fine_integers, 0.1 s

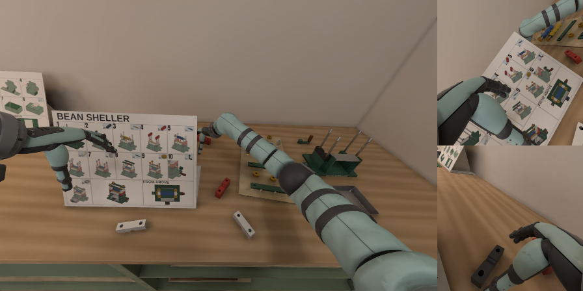R 696 -64 54, -11 48 -87, 97 22 0, 81, tips 13 -10 103, 20 89 104, 6 90 105. L 440 172 242, 7 -4 -100, -86 50 -8, 81, tips 13 11 103, 21 -89 104, 5 -90 105. Base. Camera 174 -22 476, 75 -22 -63, -24 -97 4
69552,-6435,5379,-16827,-21137,-4492,8060,1265,-1036,10329,1978,8894,10430,551,8960,10529,43951,17232,24215,-15518,26831,-1149,8060,1277,1093,10311,2059,-8926,10412,507,-9003,10528,0,0,0

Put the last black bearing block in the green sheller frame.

69579,-6464,5204,-16832,-21157,-4502,8060,1258,-1031,10331,1984,8896,10429,556,8961,10529,43949,17217,24211,-15521,26834,-1156,8060,1289,1058,10334,2054,-8942,10406,551,-8980,10526,-2,-2,5
